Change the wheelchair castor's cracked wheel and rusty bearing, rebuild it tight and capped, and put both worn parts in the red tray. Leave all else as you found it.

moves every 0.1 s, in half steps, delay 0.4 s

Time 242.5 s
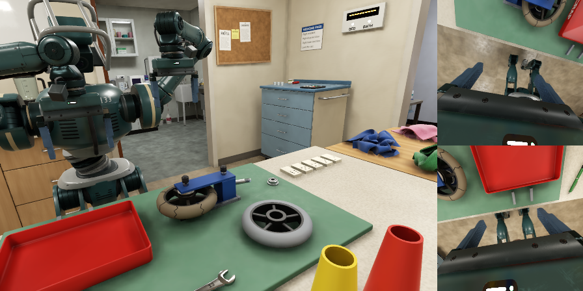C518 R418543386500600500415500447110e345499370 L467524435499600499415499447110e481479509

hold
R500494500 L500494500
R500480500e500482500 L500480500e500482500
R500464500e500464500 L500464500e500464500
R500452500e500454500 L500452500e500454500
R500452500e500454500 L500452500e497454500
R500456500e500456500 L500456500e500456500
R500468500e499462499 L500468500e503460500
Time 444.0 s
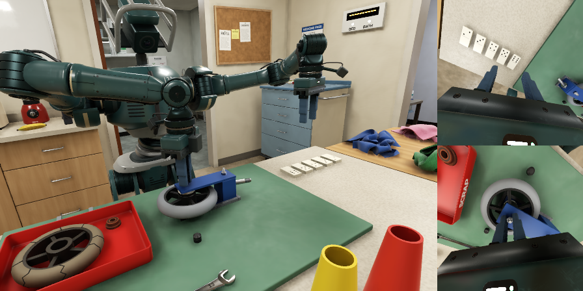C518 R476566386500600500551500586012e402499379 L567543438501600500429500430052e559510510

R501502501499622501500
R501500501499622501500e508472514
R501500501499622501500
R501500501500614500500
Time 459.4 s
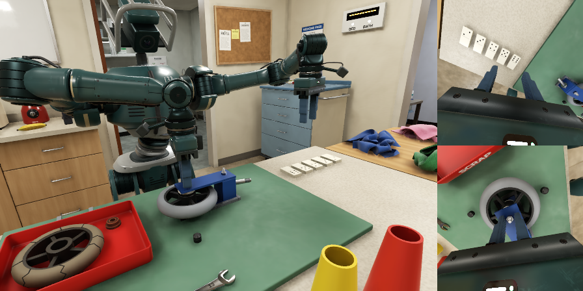C518 R476566386500600501450499586020e401504378 L567543438500600500429500430052e559510510

R500500500501380499500
R500500500500380500500
R500500500500382500500
R500500500500380500500
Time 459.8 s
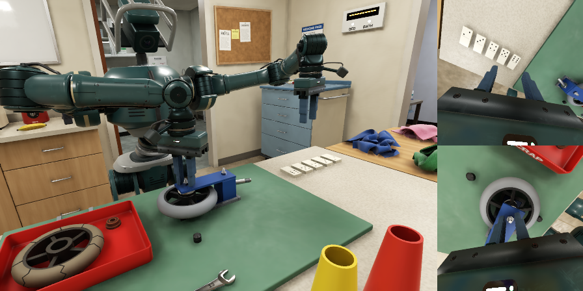C518 R476566386500600500401500517020e401507377 L567543438500600500429500430052e559510510

R500500500501390499487
R500502500500430500500
R501500499500474500500
hold
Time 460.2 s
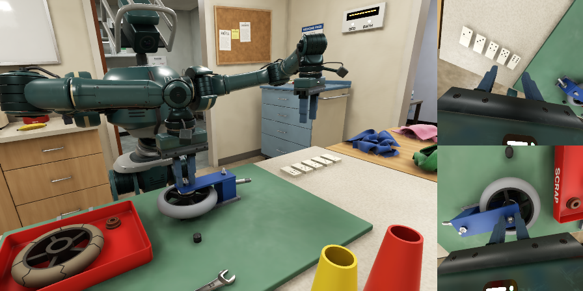C518 R476566386500600500424500435020e401509377 L567543438500600500429500430052e559510510

R501500501500508500500
R501500501500548500500e501490501
R501500501500592500500
R501500501500614500500
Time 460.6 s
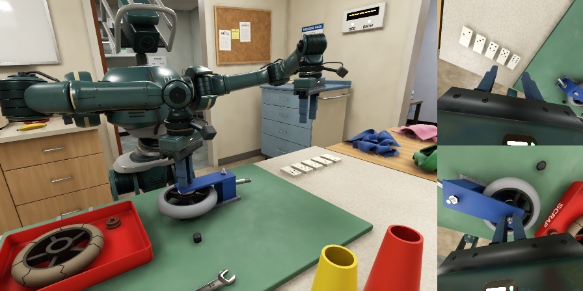C518 R476566386500600500457500410012e401510377 L567542438501600500429500430052e559510510

R501500501500620500500
R501500501500620500500e500484503
R501500501499620501500
R501500501499620501500
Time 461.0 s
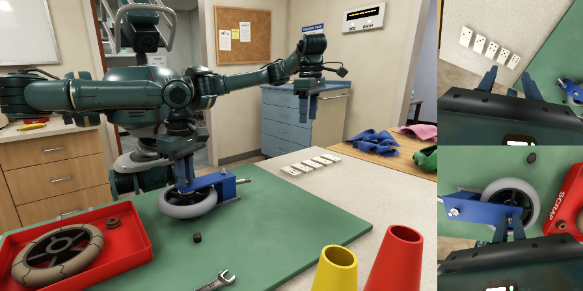C518 R476566386500600500423500437012e401509377 L567543437500600500429500430052e559510510

R501500501500620500500
R501500501500618500500
R501500501500620500500
R501500501500618500500e501482504
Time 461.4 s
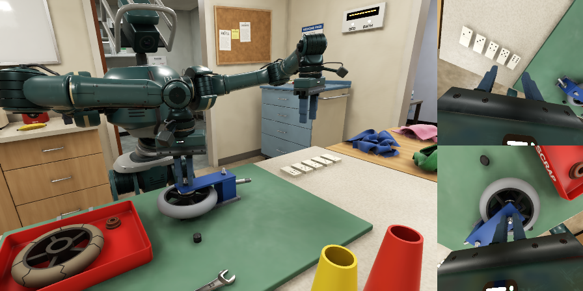C518 R476567386500600500402500519012e401506377 L567543438500600500429500430052e559510510

R501500501500620500500
R501500501499620501500
R501500501499620501500
R501500501500618500500
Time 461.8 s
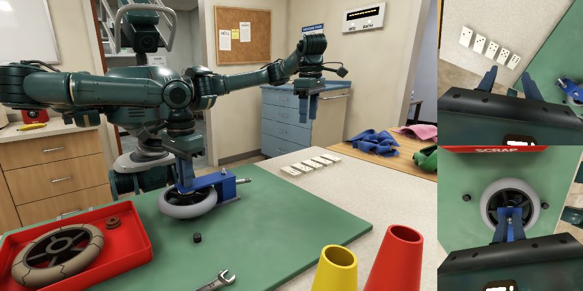C518 R476567386500600501451499587012e401503378 L567543438500600500429500430052e559510510

R501500501500618500500e504478507
R501500501500620500500
R501500501499620501500
R501500501499618501500
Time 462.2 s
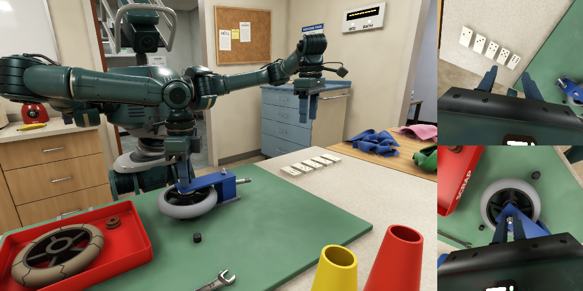C518 R476567386500600500535500594012e402500379 L567543437501600500429500430052e559510510

R501500501500620500500
R501500501500620500500
R501500501500618500500e508474512
R501500501500618500500
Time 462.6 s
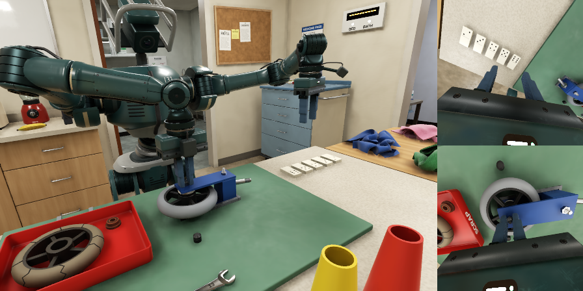C518 R476567386500600500594500533012e402496380 L567543437501600500429500430052e559510510

R501500501499610501500
R501500501501572501500
hold
R501500501500504500500
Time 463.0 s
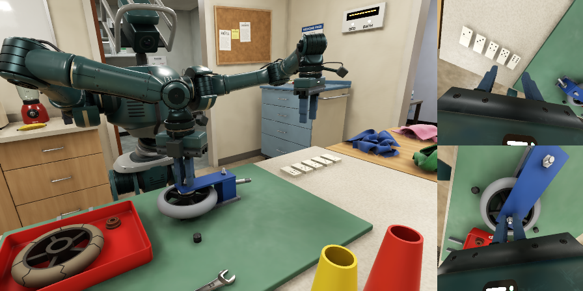C518 R476567386500600500586500449012e403491382 L567542437501600500429500430052e559510510

hold
hold
R501500501500498500510
R501500501500498500508
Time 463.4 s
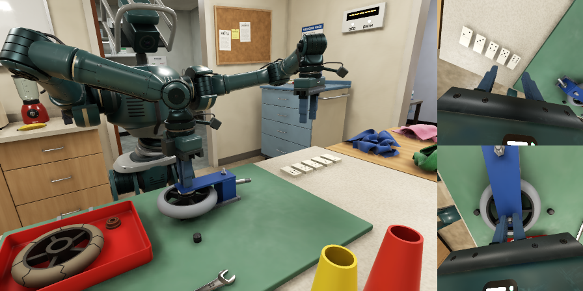C518 R476567386500600500557500418012e404489383 L567543437500600500429500430052e559510510

hold
hold
R500500500500492500500
R500500500501452499500
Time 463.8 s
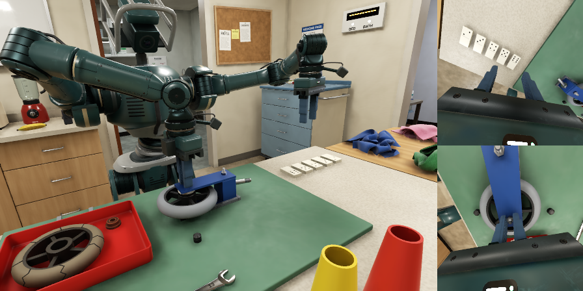C518 R476567386500600500557500418022e404489383 L567543438500600500429500430052e559510510

R500500500501408499500
R499502499500386500500
R499500499500382500500
R500500500500380500500
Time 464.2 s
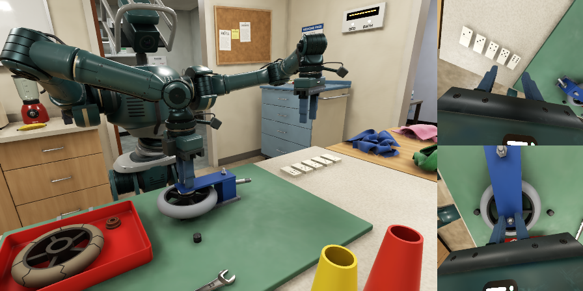C518 R476567386500600500568500427020e404490383 L567543438500600500429500430052e559510510

R500500500501380499500
R500500500501380499500
R500500500500380500500e496514496
R500500500499380499500
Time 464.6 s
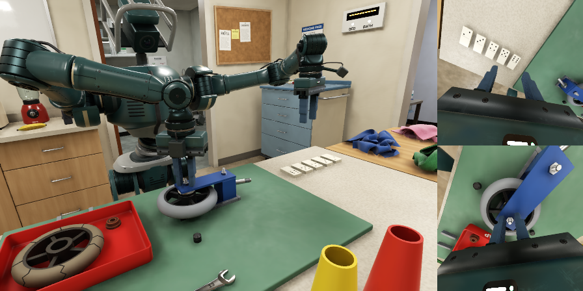C518 R476567386500600500599500514020e403495380 L567543438500600500429500430052e559510510

R500500500501382499500
R499500499501382499500
R500500500500382500500
R500500500500380500500e500510497
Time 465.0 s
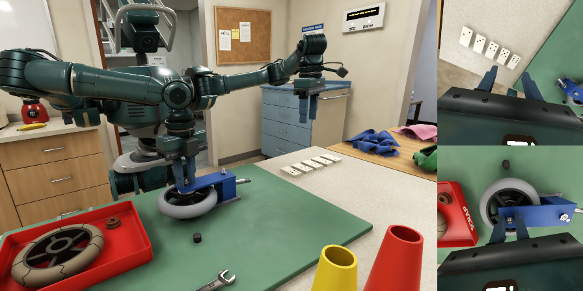C518 R476567386500600500561500579020e402499379 L567543438500600500429500430052e559510510

R501500501501380499500
R500500500501380499500
R500502500500380500500
R500502500500380500500
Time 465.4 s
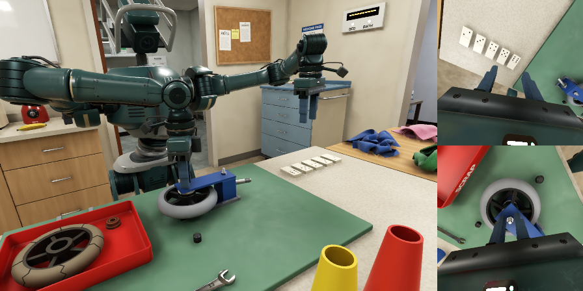C518 R476567386500600500479500598020e402503378 L567542438500600500429500430052e559510510

R501500499500382500500
R500500500500382500500e499506499
R500500500501382499500
R500500500501380499500
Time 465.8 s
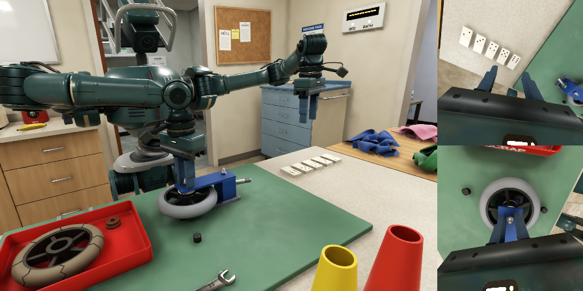C518 R476567386500600500412500547020e401506377 L567543438500600500429500430052e559510510

R499500499500380500500
R500500500500380500500
R500500500500390500480
R500500500500430500500
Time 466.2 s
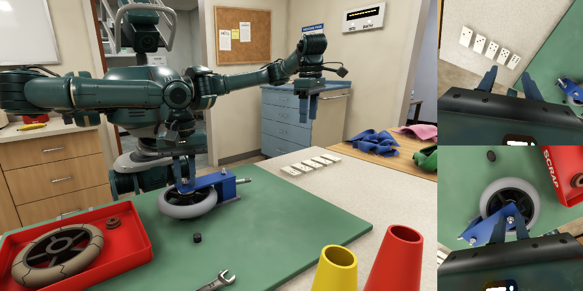C518 R476567386500600500407500463020e401508377 L567543438500600500429500430052e559510510

R500500500500472500500
hold
R500500500500508500500
R500500500500548500500e501490501
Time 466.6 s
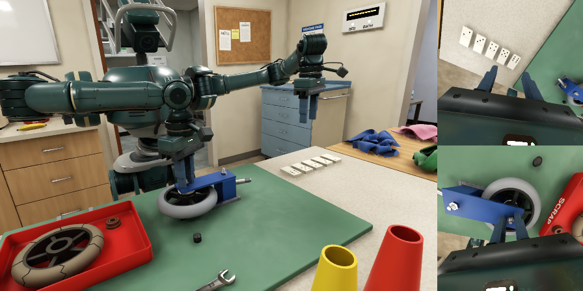C518 R476567386500600500456500410013e401510376 L567543438500600500429500430052e559510510

R501500501500588500500
R501500501500610500500
R501500501500614500500
R501500501500614500500e500486503
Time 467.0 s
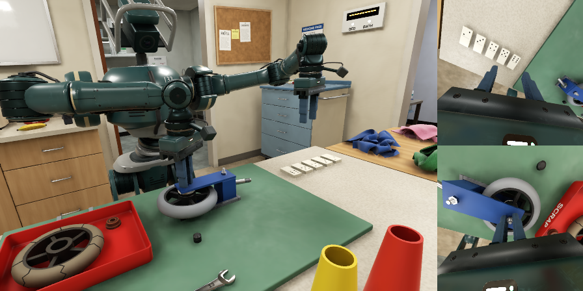C518 R476567386500600500446500416012e401510377 L567543438500600500429500430052e559510510

R501500501500614500500
R501500501500614500500
R501500501500614500500
R501500501500614500500
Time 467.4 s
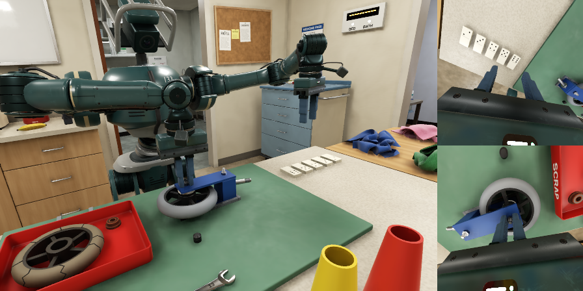C518 R476567386500600500402500481012e401508377 L567543438501600500429500430052e559510510

R501500501500614500500e504482504
R501500501500612500500
R501500501500614500500
R501500501500614500500
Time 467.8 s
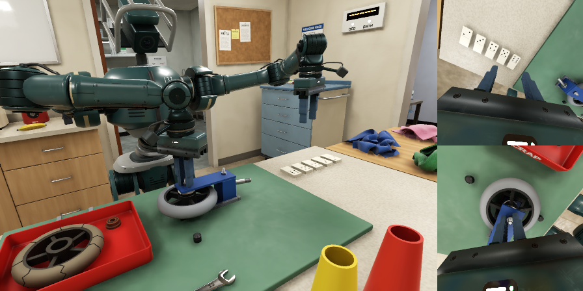C518 R476567386500600500420500561012e401506377 L567542437500600500429500430052e559510510

R501500501500616500500
R501500501501614501500
R501500501501614501500e505482506
R501502501500614500500
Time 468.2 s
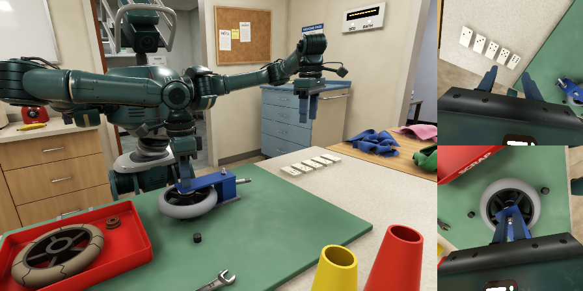C518 R476567386500600500491500600012e401502378 L567543437501600500429500430052e559510510

R501502501500616500500
R501502501500614500500
R501502501501614501500
R501502501501616501500e507478510
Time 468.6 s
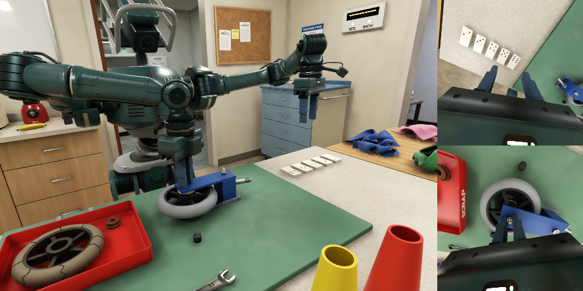C518 R476567386500600500575500567012e402499379 L567542438501600500429500430052e559510510

R501502501501612501500
R501502501500590500500
R501502501500572500500
R501502501501560501500
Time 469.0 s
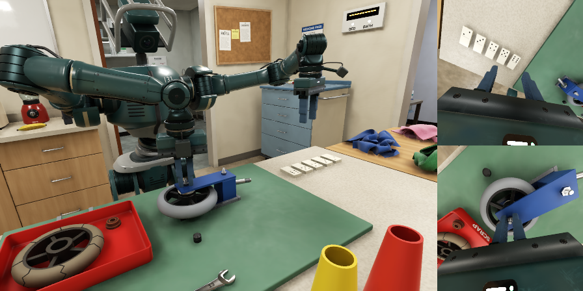C518 R476567386500600500600500499012e402495380 L567543438501600500429500430052e559510510

R500502500501556501500
R500502500500536500500
hold
hold
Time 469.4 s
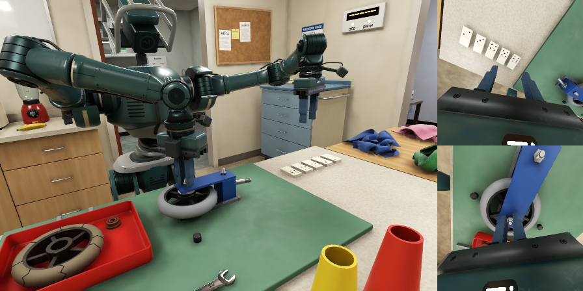C518 R476567386500600500584500446013e403492382 L567542438500600500429500430052e559510510

hold
R499502499501502501510
hold
hold
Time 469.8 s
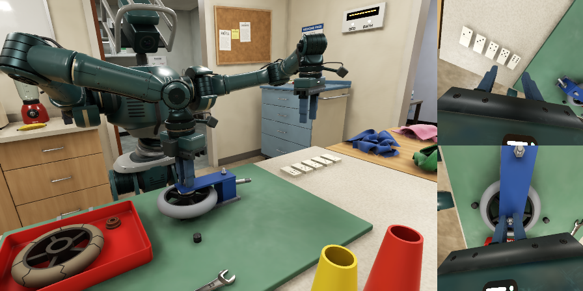C518 R476567386501600500575500434014e403492382 L567543438500600500429500430052e559510510

hold
R501490499500496500500
R501470499500492500500
R503458489499470499508
R508462473499434499500
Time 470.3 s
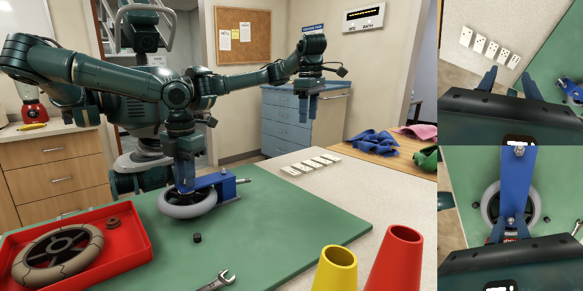C518 R476567386500600501574500433023e403492382 L567542438500600500429500430052e559510510

R511482459500406500500
R513504449500396500500
R514520445500396500500
R516524447500396500500
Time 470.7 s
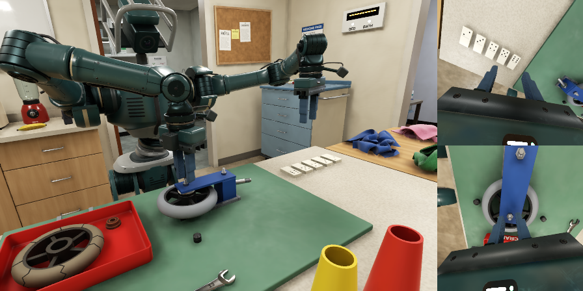C518 R477561385500600500584500446030e403491382 L567543438500600500429500430052e559510510

R514526448500396500500
R514526448500396500500
R514528448501396499500
R514532451501396499500
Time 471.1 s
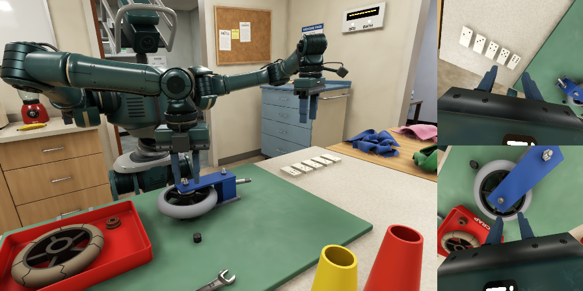C518 R480562374500600500598500517032e405499380 L567543438500600500429500430052e559510510

R511538459499398499500e524530502
R508542471499404499500e518528502
R506534480499426499500e510522502
R503518492501464499500
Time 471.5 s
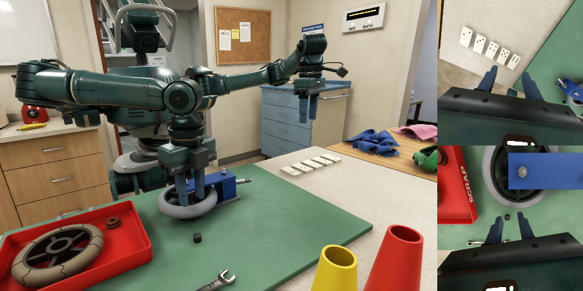C518 R483567363500600501559499580032e411507380 L567543438501600500429500430052e559510510

R500504497500490500500
hold
hold
R499518501
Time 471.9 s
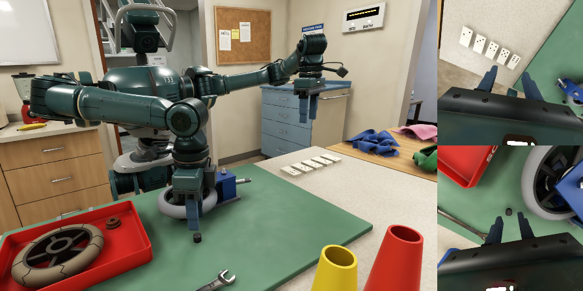C518 R485575357500600500504500600032e413512380 L567543437500600500429500430052e559510510

R499536501
R497544500
R500536500
R500524500
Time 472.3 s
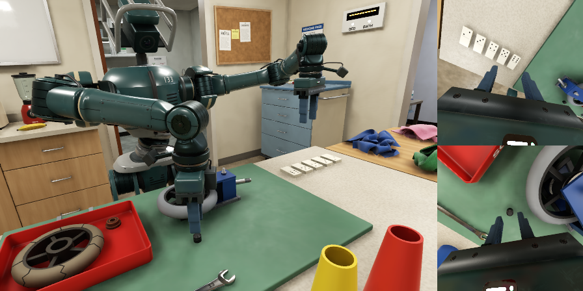C518 R485575357500600500503500600032e413512380 L567543438500600500429500430052e559510510

R500512500
hold
hold
R500500500500500500468
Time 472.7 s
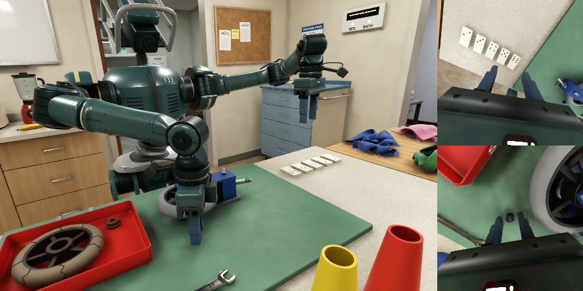C518 R484583357500600500503500600032e414516380 L567543438500600500429500430052e559510510

hold
hold
hold
hold
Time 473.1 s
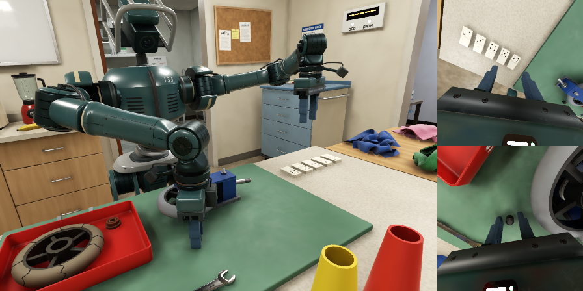C518 R484584357500600500503500600031e414517380 L567543438500600500429500430052e559510510

hold
R500474500500482500500
R498448504500462500500
R497430517500430497500
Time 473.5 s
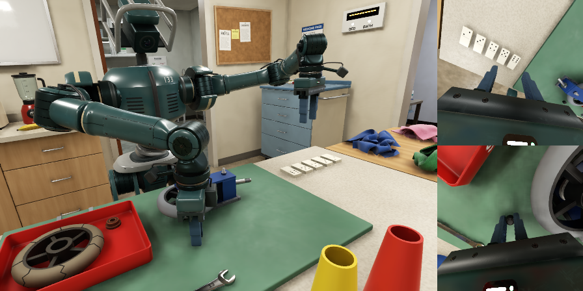C518 R484584357500600500503500600016e414517380 L567543438500600500429500430052e559510510

R493428531501404499500
R487432542500392500500
R486436552500386500500
R484442559501386501500
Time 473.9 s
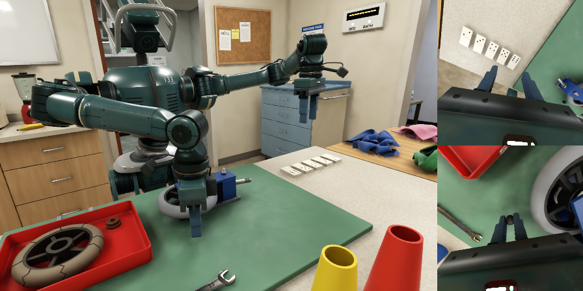C518 R484575359500600500475500597016e411512380 L567543438500600500429500430052e559510510

R482446563501386501500
R482452566501388501500e477474499
R482458566501390499500e480478499
R485482558501400501500
